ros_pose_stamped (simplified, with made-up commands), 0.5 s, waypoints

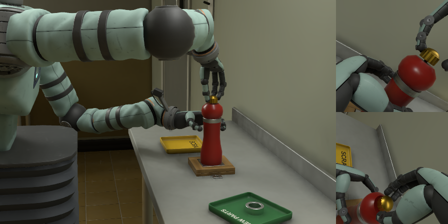R 524 -28 193, 0 -1 -100, 74 68 -1, 27, tips 12 20 104, 21 59 106, 5 59 105. L 525 -20 111, 26 -96 -12, -97 -26 0, 54, tips 13 -6 104, 20 -72 106, 5 -73 105. Base. Camera 206 -1168 428, 17 96 -23, 98 -18 0
right_pose: {position: {x: 0.5235, y: -0.0279, z: 0.1926}, orientation: {x: 0.403, y: 0.915, z: -0.003, w: 0.000}}
right_gripper: {position: 0.0272}
right_thumb: {thumb_x: 0.0120, thumb_y: 0.0196, thumb_z: 0.1043}
right_index: {index_x: 0.0207, index_y: 0.0594, index_z: 0.1056}
right_middle: {middle_x: 0.0052, middle_y: 0.0593, middle_z: 0.1048}
left_pose: {position: {x: 0.5245, y: -0.0200, z: 0.1113}, orientation: {x: 0.593, y: -0.456, z: 0.526, w: 0.404}}
left_gripper: {position: 0.0540}
left_thumb: {thumb_x: 0.0127, thumb_y: -0.0060, thumb_z: 0.1044}
left_index: {index_x: 0.0197, index_y: -0.0725, index_z: 0.1056}
left_middle: {middle_x: 0.0052, middle_y: -0.0726, middle_z: 0.1049}
base: {forward: 0.0000, left: 0.0000, turn_left: 0.000}

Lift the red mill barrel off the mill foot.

right_pose: {position: {x: 0.5249, y: -0.0267, z: 0.1919}, orientation: {x: 0.812, y: 0.584, z: -0.003, w: -0.002}}
right_gripper: {position: 0.0273}
right_thumb: {thumb_x: 0.0129, thumb_y: 0.0197, thumb_z: 0.1043}
right_index: {index_x: 0.0197, index_y: 0.0596, index_z: 0.1057}
right_middle: {middle_x: 0.0052, middle_y: 0.0594, middle_z: 0.1046}
left_pose: {position: {x: 0.5246, y: -0.0197, z: 0.1110}, orientation: {x: 0.594, y: -0.456, z: 0.526, w: 0.404}}
left_gripper: {position: 0.0544}
left_thumb: {thumb_x: 0.0128, thumb_y: -0.0055, thumb_z: 0.1047}
left_index: {index_x: 0.0197, index_y: -0.0726, index_z: 0.1056}
left_middle: {middle_x: 0.0052, middle_y: -0.0733, middle_z: 0.1052}
base: {forward: 0.0000, left: 0.0001, turn_left: 0.000}
